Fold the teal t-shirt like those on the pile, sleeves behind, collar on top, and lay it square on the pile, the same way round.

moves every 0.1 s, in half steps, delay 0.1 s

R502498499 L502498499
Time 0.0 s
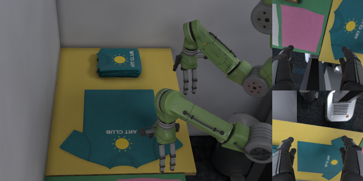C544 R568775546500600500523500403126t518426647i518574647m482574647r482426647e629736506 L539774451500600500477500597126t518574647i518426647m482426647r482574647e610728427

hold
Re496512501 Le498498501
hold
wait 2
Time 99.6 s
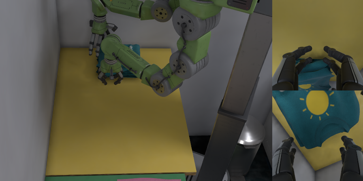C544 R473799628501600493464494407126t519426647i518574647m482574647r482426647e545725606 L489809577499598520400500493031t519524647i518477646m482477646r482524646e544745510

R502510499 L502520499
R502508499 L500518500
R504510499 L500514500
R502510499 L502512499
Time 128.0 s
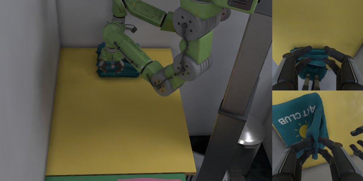C544 R492789611492599489486488402000t518487646i518503646m482503647r482486647e571737595 L489789577498597525400500493031t519524647i518477646m482476646r482524647e545743509

R494504483512494498500 L511488465494500500500
R494508483512492498500 L513490464494500500500
R492510484514492497500 L516490465496500499500
R495512485514492497500 L514490468496500499500
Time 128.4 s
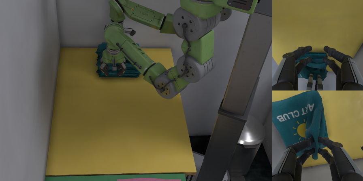C544 R491790607494600498491497400000t518487646i518503646m482503647r482486647e570737593 L492787569498598521400500493031t519524647i518477646m482476646r482524647e548743505

R495512485514492497500 L514492468496500499500
R495512487512494498500 L513494470496500499500
R496512489512494498500 L511494475496500499500
R497512491510494499500 L510494480496500499500
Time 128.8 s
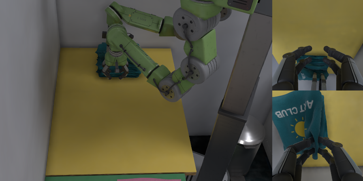C544 R489793605496600508497508400000t518487646i518503646m482502647r482486647e568737591 L494786562499598518400500493031t519524647i518477646m482476646r482524647e552743502

R495512491510494499500 L509496482
R496512493510494499500 L509496482497500499500
R497512492508496497500 L509496482
R497512492508496497500 L507496485496500501500
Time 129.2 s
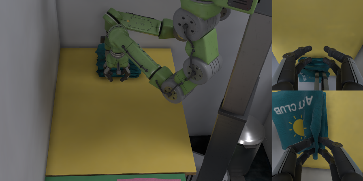C544 R488796603497599516502516401000t518487646i518503646m482502647r482486647e566737589 L496785558499599516400500493031t519524647i518477646m482476646r482524647e554742499

R499512492508496499500 L506496487
R498510494506496500500 L507498489
R499508496506496498500 L506498492
R499508496 L506498494497500499500
